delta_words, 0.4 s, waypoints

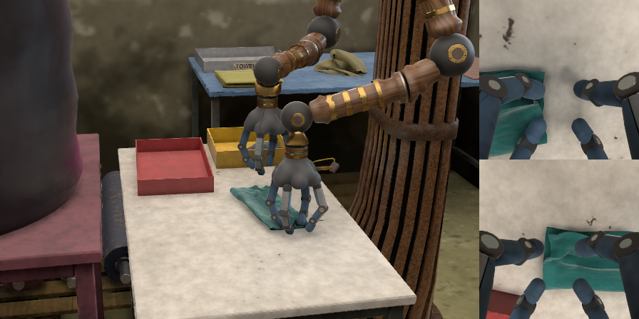R 86 716 1868, 0 100 0, -33 0 -94, 59, tips 0 -39 179, 39 0 179, 0 39 179, -39 0 179. L 158 781 1612, 2 99 -13, 89 -8 -45, 55, tips 0 38 179, 36 0 178, 0 -37 178, -37 0 179. Base. Camera 808, 0 35 94, 100 -1 0

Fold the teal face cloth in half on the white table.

R right 0 open 1t500500500i500500500m500499500r501500500 L left 2 down 1 near 5 ccw 1 open 15t500505500i511500501m499490501r495500500
